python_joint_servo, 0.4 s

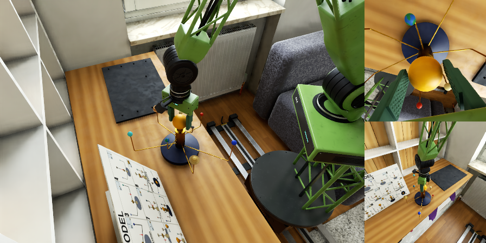R joints -19 31 124 0 25 134, 659 201 162, 0 0 -100, 90 -43 0, 61. Torso joints 636. Base. Camera 581 738 786, 9 -66 -75, -99 -14 1
arm.servo_j([-0.324, 0.545, 2.165, 0.003, 0.433, 2.340])
arm.gripper.move(0.061)
torso.move(0.636)
base.move(0.000, 0.000, 0.000)

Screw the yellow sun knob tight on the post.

arm.servo_j([-0.323, 0.545, 2.166, 0.001, 0.432, 1.693])
